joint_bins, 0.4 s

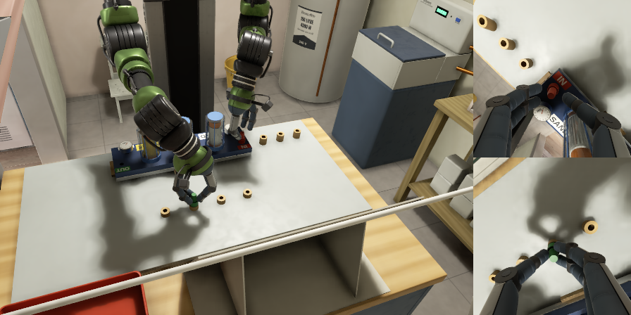R joints -8 24 71 36 -76 116, 631 -79 55, 0 0 -100, -35 -94 0, 7, tips 0 -13 146, 12 11 148, -12 11 147. L joints -18 -3 114 13 -83 154, 443 92 93, -10 12 -99, 70 -69 -16, 31, tips 0 24 145, 12 -24 147, -12 -25 147. Torso joints 734. Base. Camera 1239 -172 722, -72 23 -66, 26 96 5

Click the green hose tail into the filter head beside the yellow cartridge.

128 128 128 128 128 128 0 128 131 126 128 126 126 128 127 126 160 125 159 159 111 105 130 128 133 128 128 123 128 128 123 128 128 128 128 128
